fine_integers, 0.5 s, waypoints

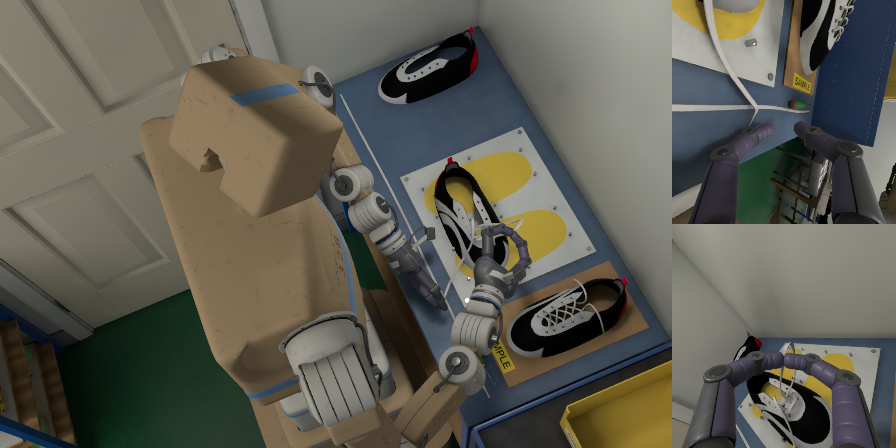R 435 -47 197, 69 70 -18, 51 -65 -56, 0, tips 0 -7 131, 0 6 130. L 263 -73 43, 26 -81 -53, 17 -50 85, 22, tips 0 20 146, 0 -19 146. Base. Camera 51 -580 1660, 5 43 -90, 92 -37 -12
43450,-4723,19703,-19193,-1783,-12323,0,0,-700,13054,0,620,13017,26335,-7289,4289,21091,3390,1832,2217,0,1976,14603,0,-1901,14633,0,0,0

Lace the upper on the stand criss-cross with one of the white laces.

43447,-4687,19711,-19238,-1789,-12310,0,0,-349,12829,0,202,12827,26147,-1886,11053,21072,3384,1824,2219,0,1959,14601,0,-1912,14627,12,2,-1
